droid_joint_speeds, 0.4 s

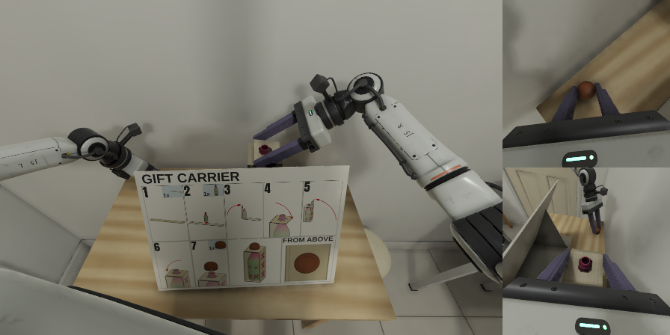R joints 64 8 -52 58 -82 80 -67, 527 99 201, -20 77 -60, 97 25 0, 79. L joints 45 74 -70 93 -103 41 0, 503 428 20, 42 -14 -90, -32 -95 0, 44. Torso joints 391. Base. Head 15 49. Camera 145 20 578, 64 17 -75, 26 -97 0

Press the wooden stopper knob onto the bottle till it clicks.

[0.00, 0.00, 0.00, 0.00, 0.00, 0.00, 0.00, 0.40, 0.05, 0.04, 0.04, 0.04, 0.05, 0.10, -0.01, 0.73, 0.000, 0.000, 0.000, 0.000, 0.00, 0.00]
